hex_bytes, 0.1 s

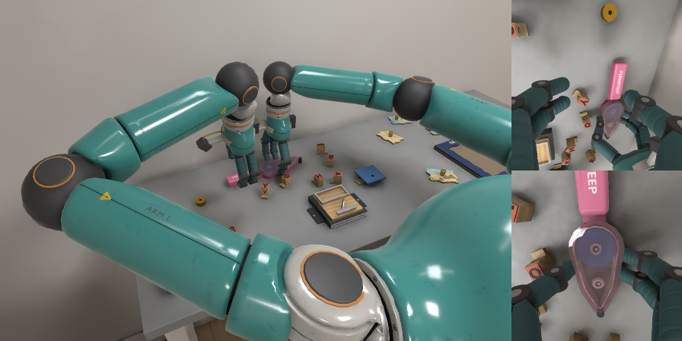R 22 548 726, -5 100 -2, -36 0 93, 43, tips 0 -30 144, 12 32 146, -12 29 146. L -65 460 605, -9 95 30, -39 -31 87, 59, tips 0 39 145, 12 -38 147, -12 -38 147. Base. Camera 573, -4 62 79, 100 6 0

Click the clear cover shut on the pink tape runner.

8008017F3800800800C5B800800800800800800800800800800800800800800800879800800800800800800800800800800800800
